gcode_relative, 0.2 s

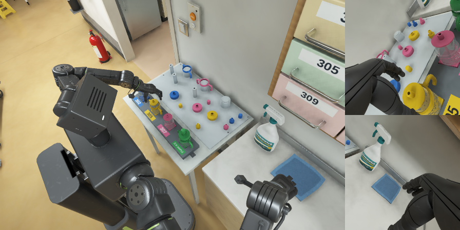R 376 -425 314, 0 0 -100, 100 0 0, 81, tips 13 -10 103, 18 89 104, 3 90 105, -11 90 102, -24 88 86. L 368 298 123, 0 0 -100, -89 45 0, 70, tips 13 3 105, 21 -79 105, 5 -79 105, -9 -35 49, -18 -35 44. Base. Camera 101 -452 1009, 26 54 -80, 79 -60 -15

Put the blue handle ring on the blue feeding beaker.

T1 G91 G1 X-1.1 Y-0.3 Z0.2
T2 G91 G1 X34.8 Y12.5 Z14.2 A-0.1 B-0.2 C13.8 S71.0
T2 M100 (thumb) 0.0 -1.6 0.0
T2 M100 (ring) -0.4 -0.1 2.6
